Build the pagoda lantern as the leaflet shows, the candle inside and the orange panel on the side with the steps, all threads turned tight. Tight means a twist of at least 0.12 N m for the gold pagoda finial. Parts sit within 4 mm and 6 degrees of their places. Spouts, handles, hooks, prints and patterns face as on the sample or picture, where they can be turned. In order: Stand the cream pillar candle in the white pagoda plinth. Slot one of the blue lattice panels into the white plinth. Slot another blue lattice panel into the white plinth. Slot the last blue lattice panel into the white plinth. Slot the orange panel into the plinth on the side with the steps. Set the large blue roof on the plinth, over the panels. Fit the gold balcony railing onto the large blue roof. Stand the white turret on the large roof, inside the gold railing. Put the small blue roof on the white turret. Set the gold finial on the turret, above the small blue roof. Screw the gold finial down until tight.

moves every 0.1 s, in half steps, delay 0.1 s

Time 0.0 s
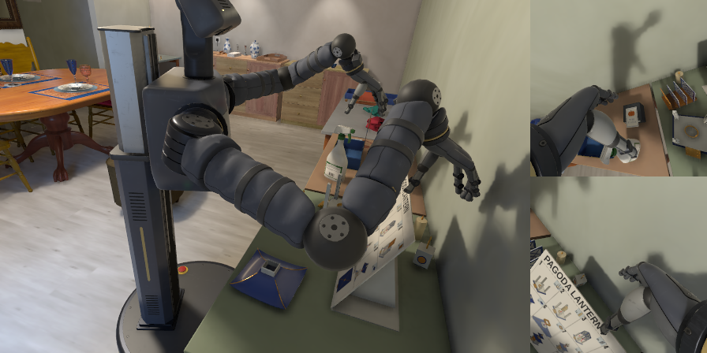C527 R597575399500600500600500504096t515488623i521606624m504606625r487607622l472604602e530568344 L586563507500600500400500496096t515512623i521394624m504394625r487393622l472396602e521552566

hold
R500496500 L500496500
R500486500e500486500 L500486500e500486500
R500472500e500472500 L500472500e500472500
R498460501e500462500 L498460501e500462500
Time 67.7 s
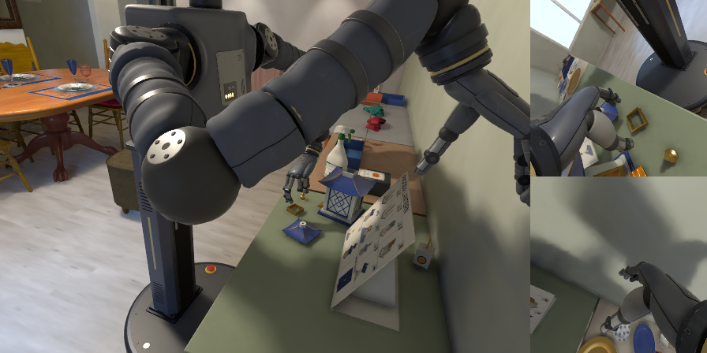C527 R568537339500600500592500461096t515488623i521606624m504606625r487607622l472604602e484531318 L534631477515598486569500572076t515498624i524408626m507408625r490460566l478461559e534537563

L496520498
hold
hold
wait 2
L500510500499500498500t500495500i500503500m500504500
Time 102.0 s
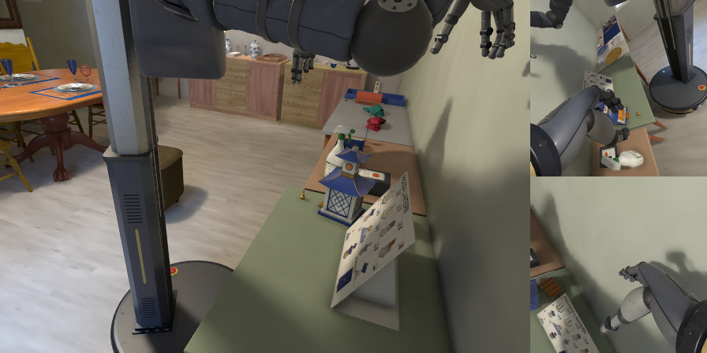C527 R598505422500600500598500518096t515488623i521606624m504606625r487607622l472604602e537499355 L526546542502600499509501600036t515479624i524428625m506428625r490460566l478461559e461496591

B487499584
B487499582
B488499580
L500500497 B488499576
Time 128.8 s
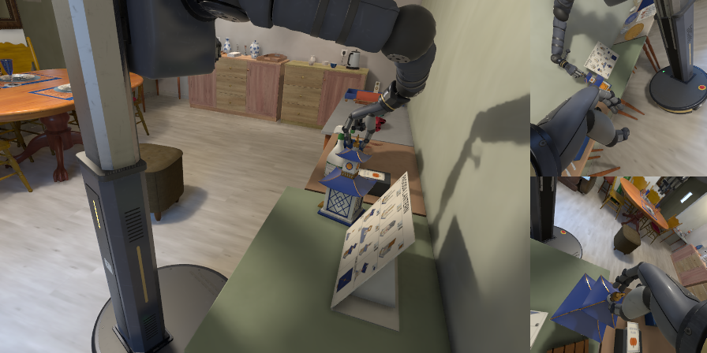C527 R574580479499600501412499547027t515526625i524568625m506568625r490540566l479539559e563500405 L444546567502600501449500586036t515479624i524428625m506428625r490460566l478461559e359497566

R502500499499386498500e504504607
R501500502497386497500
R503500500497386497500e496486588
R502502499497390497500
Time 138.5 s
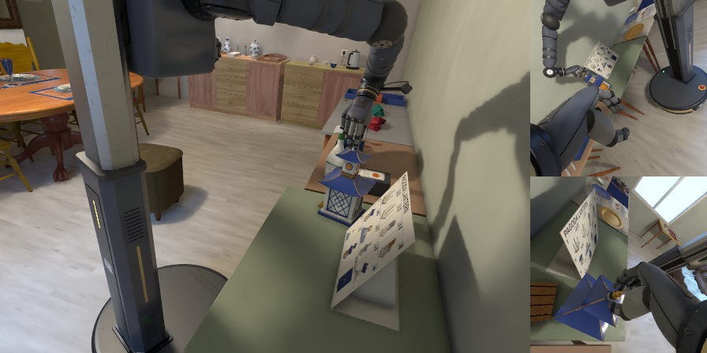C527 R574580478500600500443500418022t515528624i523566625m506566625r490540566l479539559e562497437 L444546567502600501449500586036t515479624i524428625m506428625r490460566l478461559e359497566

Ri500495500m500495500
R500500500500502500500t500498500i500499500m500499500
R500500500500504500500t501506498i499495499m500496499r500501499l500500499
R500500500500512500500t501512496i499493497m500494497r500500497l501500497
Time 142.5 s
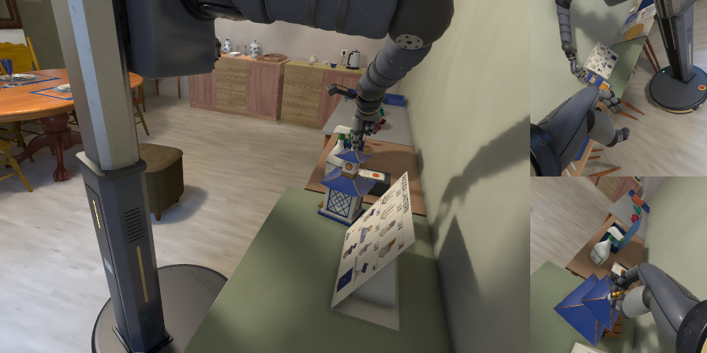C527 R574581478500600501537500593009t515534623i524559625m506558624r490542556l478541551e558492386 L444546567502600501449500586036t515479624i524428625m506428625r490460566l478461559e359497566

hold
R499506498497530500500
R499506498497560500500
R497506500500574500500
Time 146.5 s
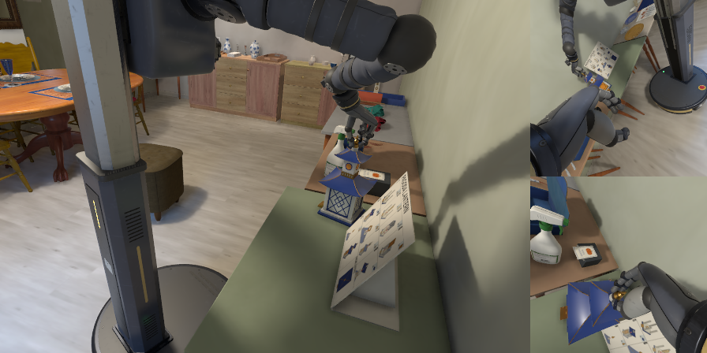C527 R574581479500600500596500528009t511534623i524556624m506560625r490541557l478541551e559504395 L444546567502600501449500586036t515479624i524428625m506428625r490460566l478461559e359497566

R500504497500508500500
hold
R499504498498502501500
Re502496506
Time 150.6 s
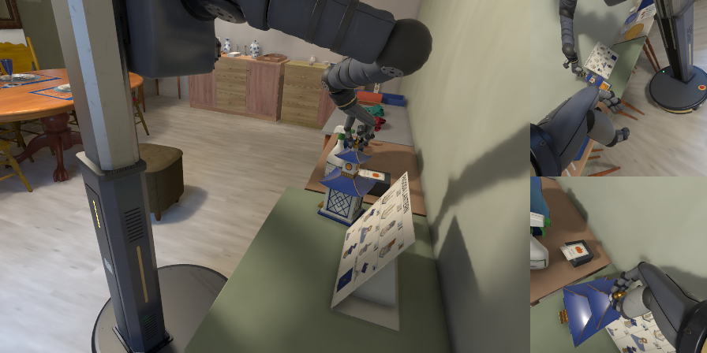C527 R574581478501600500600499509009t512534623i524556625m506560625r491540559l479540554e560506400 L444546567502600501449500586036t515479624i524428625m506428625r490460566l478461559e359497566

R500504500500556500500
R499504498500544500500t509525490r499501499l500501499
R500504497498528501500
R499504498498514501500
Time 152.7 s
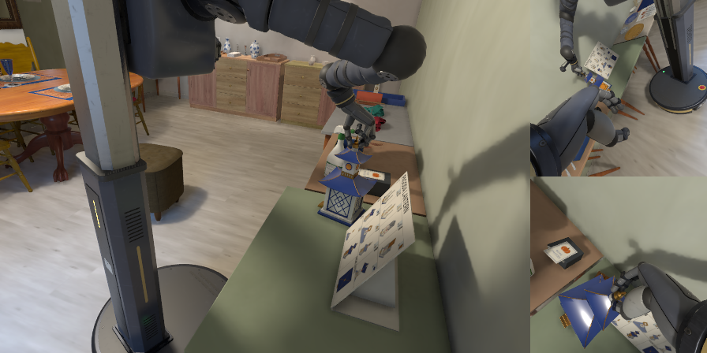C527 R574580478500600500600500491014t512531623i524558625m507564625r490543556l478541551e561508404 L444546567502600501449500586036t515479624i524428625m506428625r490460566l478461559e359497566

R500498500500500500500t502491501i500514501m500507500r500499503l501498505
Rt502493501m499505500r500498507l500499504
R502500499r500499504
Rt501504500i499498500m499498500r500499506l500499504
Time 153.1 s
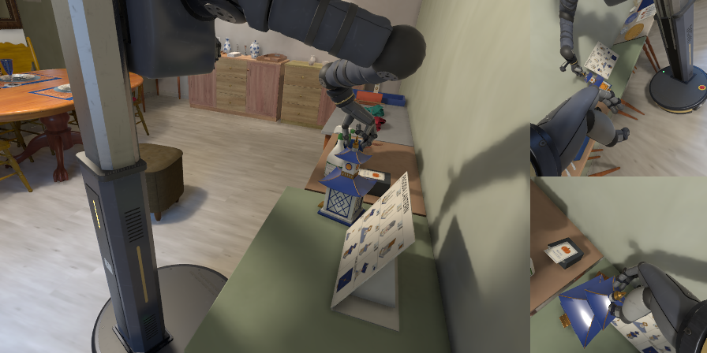C527 R574580479500600500600500491034t514522624i524571625m507572625r490541560l479540555e561508404 L444546567502600501449500586036t515479624i524428625m506428625r490460566l478461559e359497566

R499500498500498500500t502514498i499493499m500494499r500500502l501499503
R499500498500492500500t501503500i500499500m500499500r500500503l501499503
R499500498500482500500t501511498i499495499m500495499r499500500l501500500
R497500497500468500500t499495501i500500501m500499500r500500502l500500501
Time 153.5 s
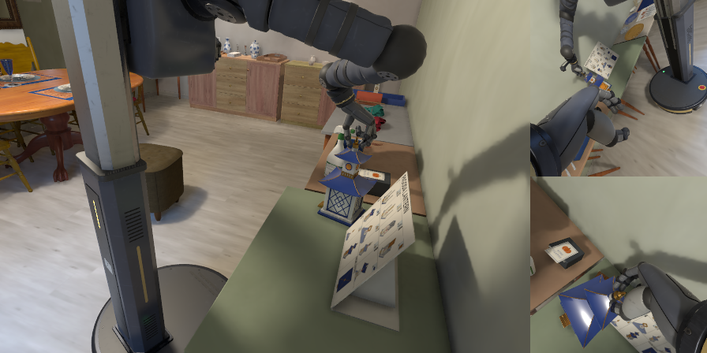C527 R574580478500600500600500494022t516530623i523568625m506569625r490541564l479539559e560507403 L444546567502600501449500586036t515479624i524428625m506428625r490460566l478461559e359497566

R499498496500456500500
R500498497500440500500e494470453
R500498497500420500500
R500498497502416499500
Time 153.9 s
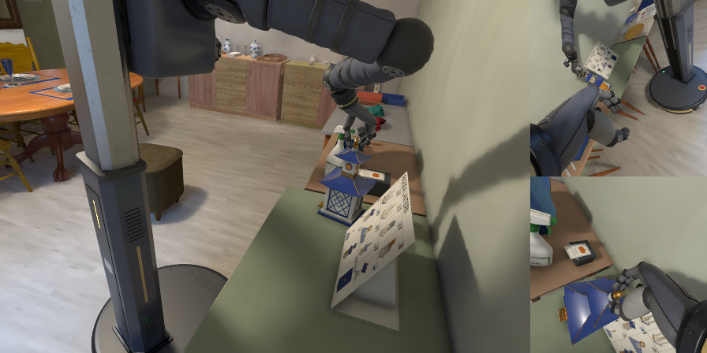C527 R574580478500600500597500525026t515526624i523568626m506567625r490540566l478539559e560504396 L444546567502600501449500586036t515479624i524428625m506428625r490460566l478461559e359497566

R500500497501430502500
R502502499501454502500
R501500502500480500500
R501500502500494500500
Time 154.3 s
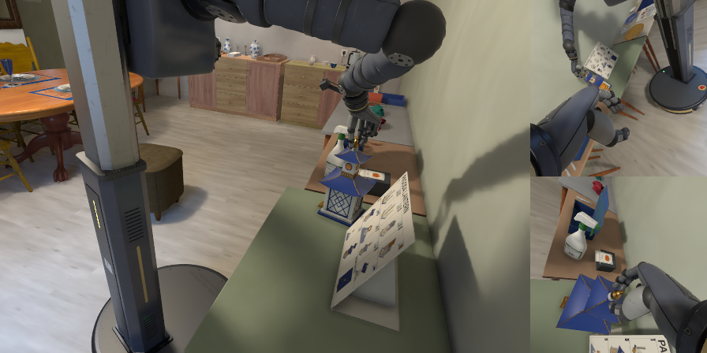C527 R574580477500600500572500569026t515526624i523568626m506567625r490540566l478539560e557499386 L444546567502600501449500586036t515479624i524428625m506428625r490460566l478461559e359497566

hold
hold
hold
R499500498500502500500t500505500i500493499m500493500
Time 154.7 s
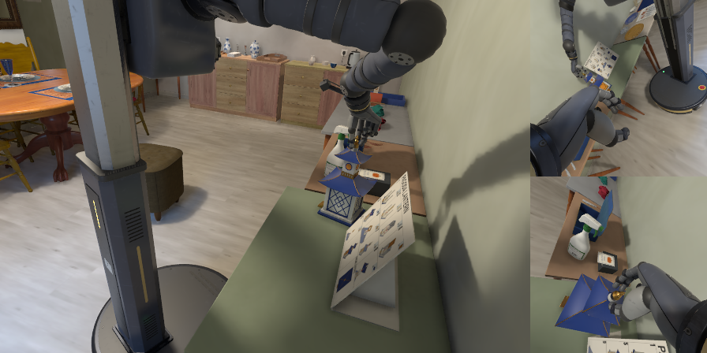C527 R574580478500600500570500571026t515526624i523568626m506567625r490540566l478539560e557498386 L444546567502600501449500586036t515479624i524428625m506428625r490460566l478461559e359497566

Rm500491500
R498500501500502500500t500505500m500496500
Rt500504500i500496500m500496500
R500500500t500504500i500497500m500501500
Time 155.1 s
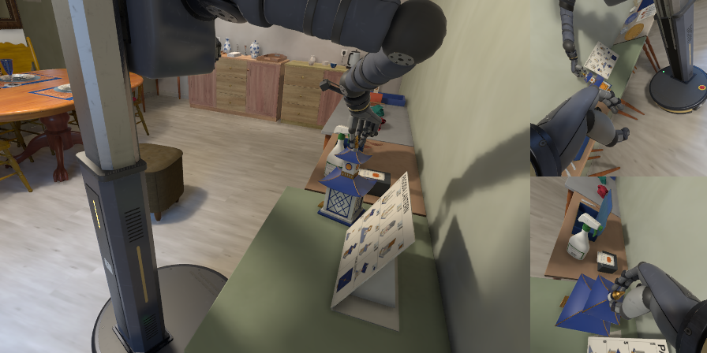C527 R574580478500600500571500570015t515530624i523561625m506561625r490540566l478539560e557498386 L444546567502600501449500586036t515479624i524428625m506428625r490460566l478461559e359497566

R500500500500502500500t500504500
Rt501509497i499497498m500496498r500500499l500500499
R500500500500502500500t502519493i498492497m499491496r500500497l501500497
R501500502500504500500t502519493i498491497m499490496
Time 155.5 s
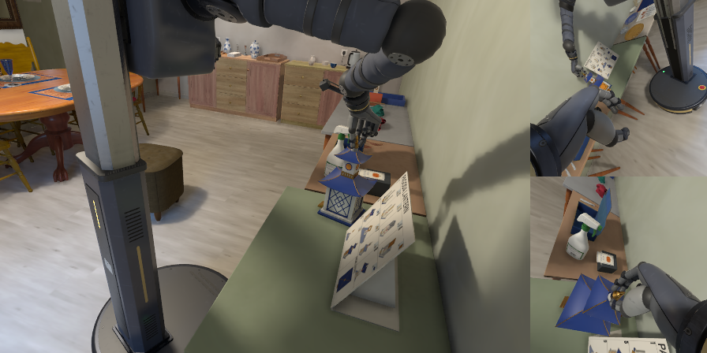C527 R574580478500600500572500569013t515533625i524560625m506561625r490540566l478539559e557499386 L444546567502600501449500586036t515479624i524428625m506428625r490460566l478461559e359497566

R501500502500508500500i499490497r500500497l501501497
R501504502500516500500r500500497l501501497
R500506500500522500500r500500497
R498504501500530500500i498492497r500500497l500500498
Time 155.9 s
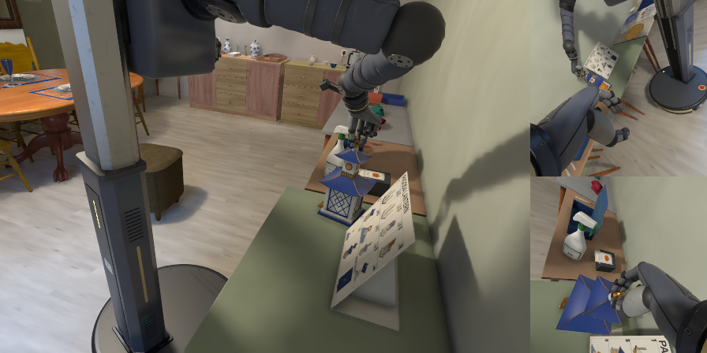C527 R574580478500600500576500564010t514534624i524558625m506560624r490540562l479540556e558499388 L444546567502600501449500586036t515479624i524428625m506428625r490460566l478461559e359497566

R498504501500538500500t504520492i498491496m500490496r500500497l500500498
R499504498500552500500t505523491i498490496m500488495l500500498e510516536
R499504498498562501500t507526489i498489496m500487494r500501497l500501498
R499504498498558501500
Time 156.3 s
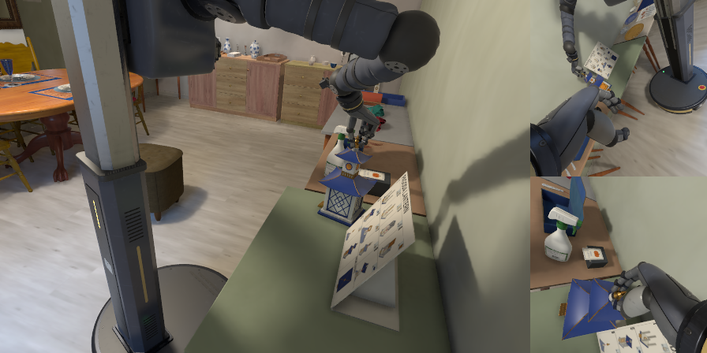C527 R574581478500600501591499541009t511535623i524557624m506561625r490540559l479540553e559502392 L444546567502600501449500586036t515479624i524428625m506428625r490460566l478461559e359497566

R499504498498546501500t510525490m499485493
R499504498498530501500t512525490r499501499l500501499
R499506498498516501500
Rt514525490i497492497m498483493r499501499
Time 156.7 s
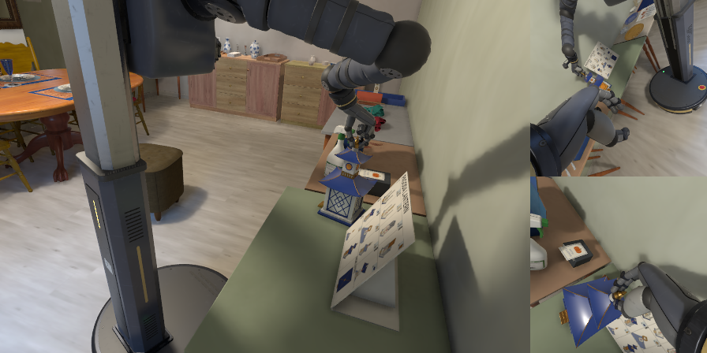C527 R574581479500600500600500509008t509535623i524555624m507562625r490541557l479541551e560506400 L444546567502600501449500586036t515479624i524428625m506428625r490460566l478461559e359496566

R500504497500504500500
hold
R499504496498502501500
Rt514525489r500501500
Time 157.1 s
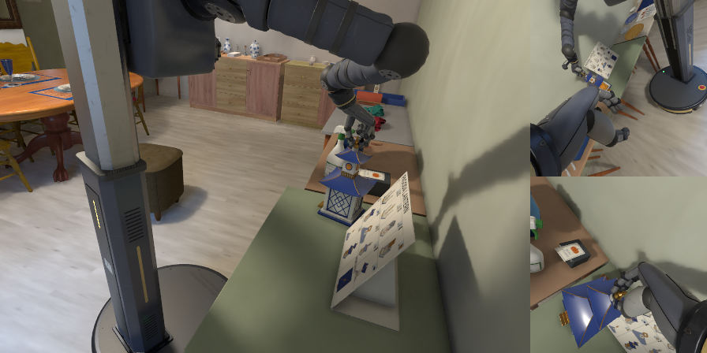C527 R574581479501600501600499505008t510535623i523556624m505561625r490542556l478542551e560507401 L444546567502600501449500586036t515479624i524428625m506428625r490460566l478461559e359497566

hold
R500500500500500500500
hold
Rt514525489i498491496m501484492
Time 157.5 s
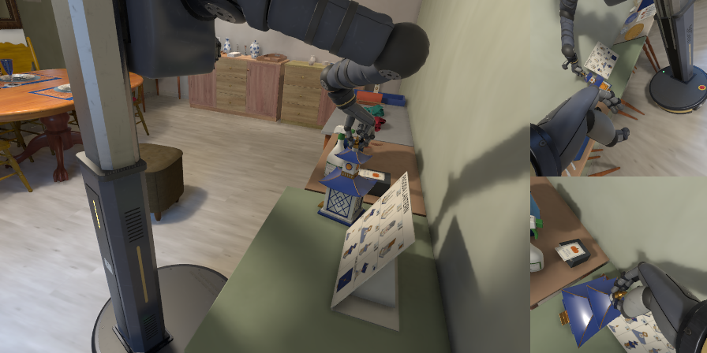C527 R574580479501600500600499506008t511535623i523556624m505561625r490543556l478542551e560507401 L444546567502600501449500586036t515479624i524428625m506428625r490460566l478461559e359497566

hold
R499500498500500500500t513522491i498492496m500486493
R500502497498482501500t505509498i499496499m499493498
R500504497498462501500t499500500i499500500m498500500
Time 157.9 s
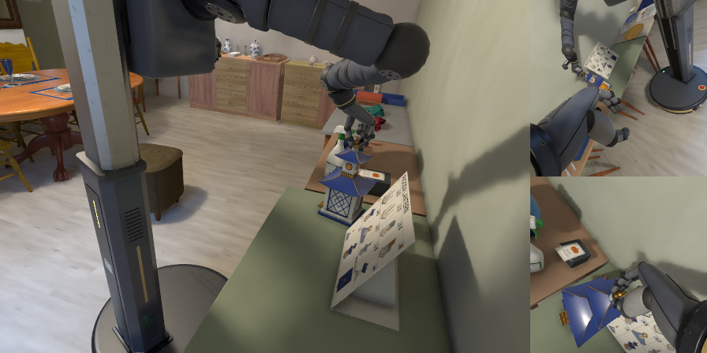C527 R574580478501600500600499507009t511535623i523556624m506562625r490543556l478542551e560507401 L444546567502600501449500586036t515479624i524428625m506428625r490460566l478461559e359497566

R499502496500462500500t499498500i500502500m499501500
R499498496500472500500t500498499i500503500m499503500
R500498497501484502500t501497500i500504500m499504500
R503498500t503489500i500512500m500510500r500499502l500499503
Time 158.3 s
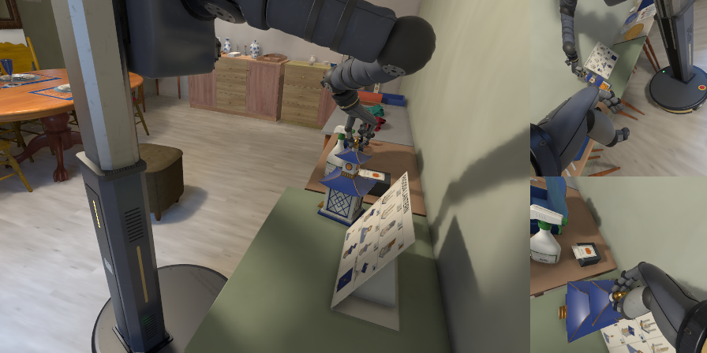C527 R574580478501600500595500531015t510532623i524559624m505564626r490543556l478542551e559504395 L444546567502600501449500586036t515479624i524428625m506428625r490460566l478461559e359497566

R501498502500500500500t503490501i500515501m501508500r500498506
Rt503493501i500510501r500499505l501498506
Rt502497501m501501500
Rt502505500i500498500m501497500r500499505l501499505
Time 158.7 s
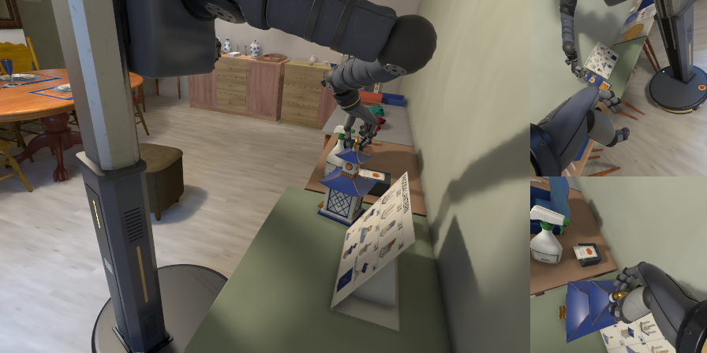C527 R574580478500600500595500532036t513522624i524573625m506573626r490541561l479540555e559504394 L444546567502600501449500586036t515479624i524428625m506428625r490460566l478461559e359497566

R500500497503500500500t501514500i500489500m500488500
R500500494507500502500i500488500m500487500
R499500493t500504500i500488500m500492500l500500501
Rt500501500i500494500
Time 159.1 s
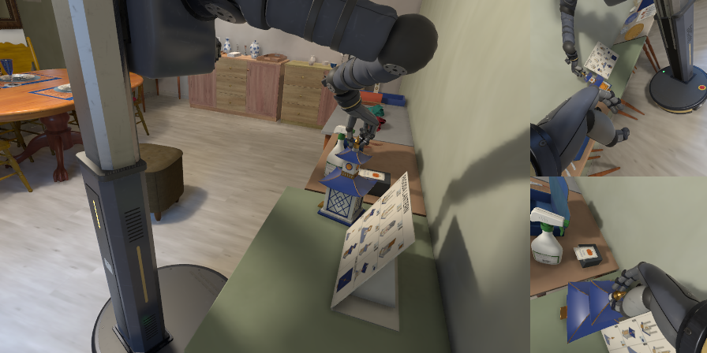C527 R574580478499600503595500532015t515533625i524563626m506562626r490540566l479539559e559503393 L444546567502600501449500586036t515479624i524428625m506428625r490460566l478461559e359496566

R500500497t501508497i500497498m500495497
Rt502520493i499495497m499491496r500500497l500500498
R500500500t502521493i499494497m499490496l501500497
Ri498493498m499490496r500500497
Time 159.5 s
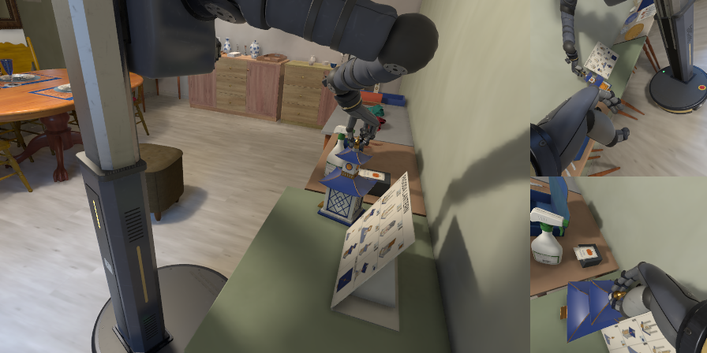C527 R574580477499600503595500532010t515535624i524559624m506561626r490540564l479539559e559503392 L444546567502600501449500586036t515479624i524428625m506428625r490460566l478461559e359497566

Rt501517494m500489495r500500497l501501497
hold
R500500503497500500500r500500497l500500498
R498500507494500500500r500501497l500500498
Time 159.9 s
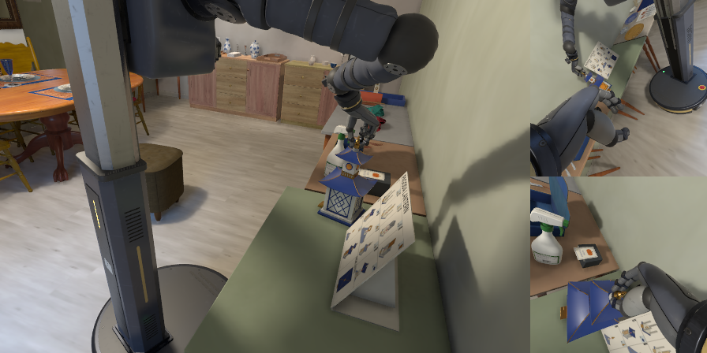C527 R574580477499600503595500532010t515535624i523559625m506562626r490540561l479540555e559503392 L444546567502600501449500586036t515479624i524428625m506428625r490460566l478461559e359496566

R498504507494494500500
R498508504497486500500r500501497l500501498
R500510500500482500500t501519493l500501498
R500512497500482500500t501521492i499492497m500488495r500501498
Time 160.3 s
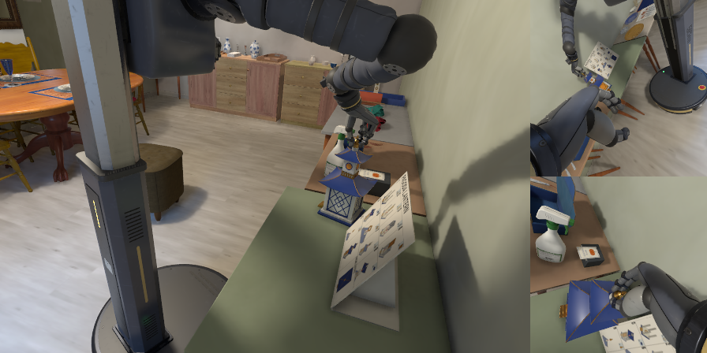C527 R574580479500600500592500538010t516535624i523559625m506561625r490541558l479540553e559503393 L444546567502600501449500586036t515479624i524428625m506428625r490460566l478461559e359496566

R500512497500486500500t500524490i499491496m499487494l500501499
R500512497498490501500t500525489i499490496m499486494r500501499l500501499
R500508497r500501499
R500504497
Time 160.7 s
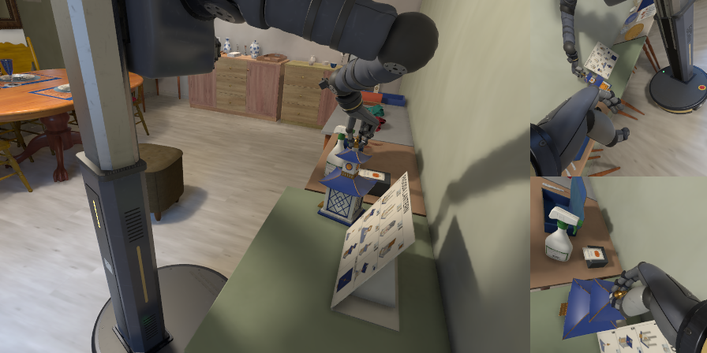C527 R574581479501600500589499546008t517536624i523558624m505561625r490542556l478541551e558503392 L443546567502600501449500586036t515479624i524428625m506428625r490460566l478461559e359496566

hold
R502504499
Rt498524490r499501500
hold
Rt498520492i498492498m500488495
R500502497t499509497i499497499m500495498
R500498497t500499500i500501500m500501500r501499500
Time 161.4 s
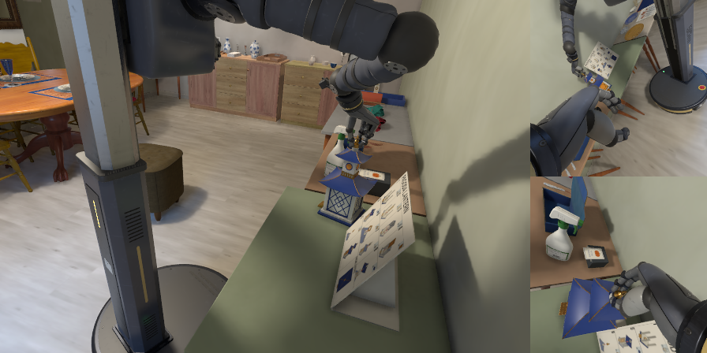C527 R574581478500600500588500547008t517536624i524558624m505561625r490543556l478542551e558503391 L444546567502600501449500586036t515479624i524428625m506428625r490460566l478461559e359497566

R502498499t500498500i500501500m500502500
R502496499t500497500i500502500m500503500
R500496500t500497500i500503500m500504500
Rt499489500i500511500m500510500r500499503l500499503
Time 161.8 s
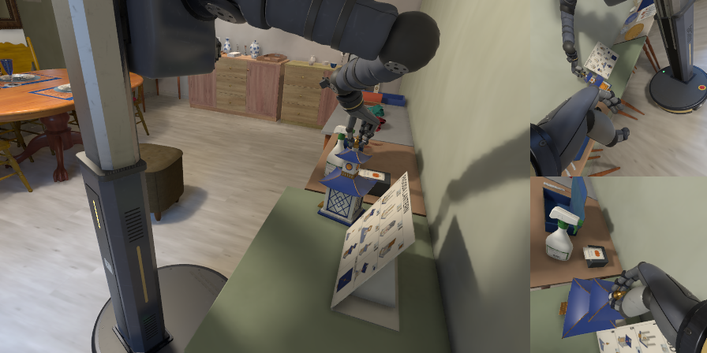C527 R574580478500600500588500547014t517533624i524561625m505563625r491542556l478542551e558502391 L444546567502600501449500586036t515479624i524428625m506428625r490460566l478461559e359497566

Rt498490500i500511500m501508500r500499504
Ri500507500r499499507l501498506
Rl500499503
R500490500t499492500i500506500m500506500r500499504l500500503
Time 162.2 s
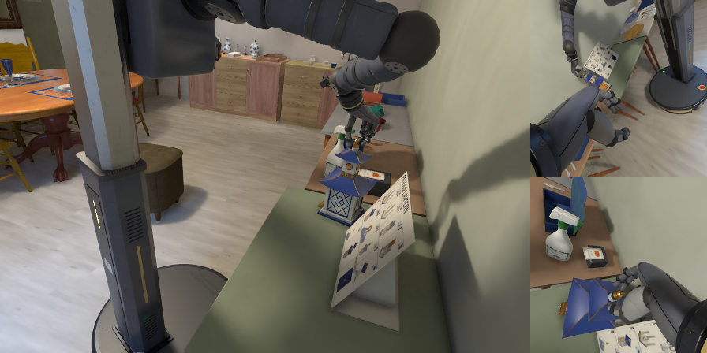C527 R574580478500600500588500547034t516523624i524572625m506572625r490541560l478540554e558502391 L444546567502600501449500586036t515479624i524428625m506428625r490460566l478461559e359496566

R500472500t500486500i500514500m500513500r500499503l500500502
R500452497r500500502
R502436493500498500500t500492500i500508500r500500502e499466480
R512430474500492500500l501500501
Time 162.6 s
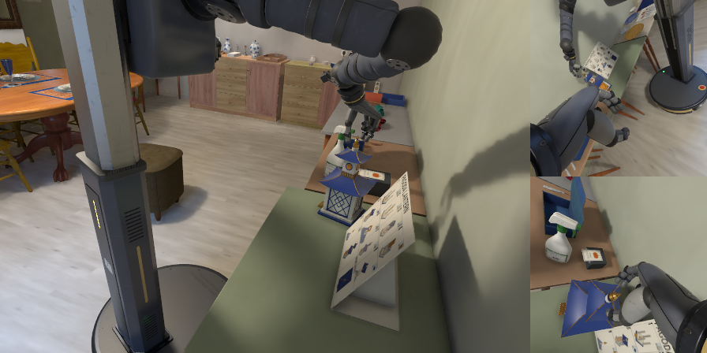C527 R574575478500600500588500547057t515511624i524583625m506583625r490540565l478540558e558500389 L444546567502600501449500586036t515479624i524428625m506428625r490460566l478461559e359496566

R527434445500484500500
R539446422500480500500
R546460409500476500500l500499501
R544474410500476500500
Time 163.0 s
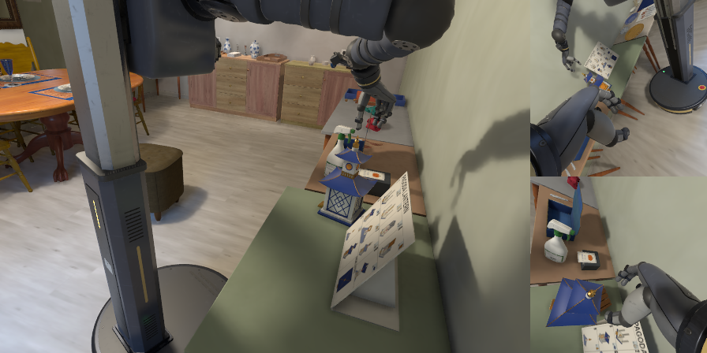C527 R579561468500600500583500555062t515508624i524585625m506585625r490540566l479540559e553491376 L444546567502600501449501586036t515479624i524428625m506428625r490460566l478461559e359497566

R539490422500478500500
R529504444500484500500
R520514465500490500500
R510516481500494500500
